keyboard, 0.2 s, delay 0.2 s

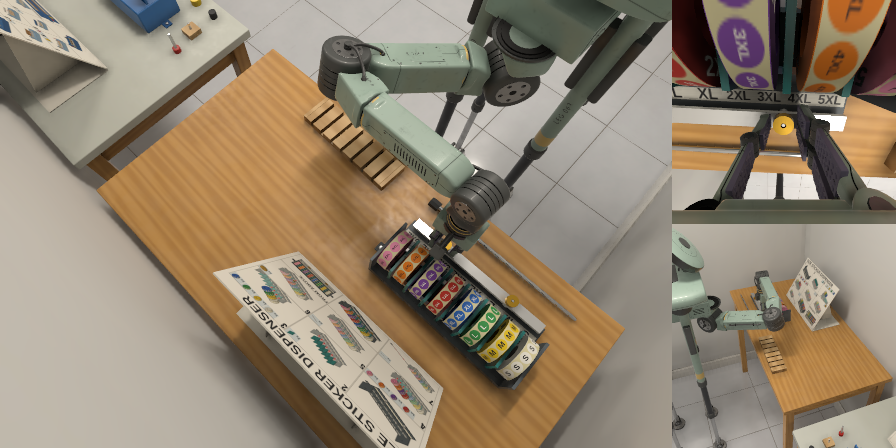R 212 853 259, 0 100 0, -75 1 66, 33. Base. Camera 904, -3 94 34, 100 3 0

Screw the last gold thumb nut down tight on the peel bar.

> q23
